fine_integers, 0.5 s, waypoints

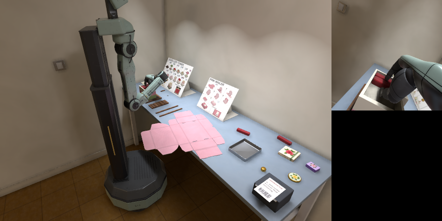R 201 337 117, -34 34 -88, -31 84 44, 16, tips 22 33 148, 20 82 150, 8 53 78, -14 51 69. Base. Camera 149 -1343 824, 11 86 -50, 99 -15 -5
20104,33670,11669,5516,-27508,-5969,1586,2153,3270,14802,2004,8182,15047,841,5350,7789,-1359,5062,6914,0,0,0

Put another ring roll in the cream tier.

19542,34730,11809,5482,-27489,-5966,1850,2161,3073,14810,1977,8171,14976,839,5358,7790,-1357,5066,6906,0,-1,0
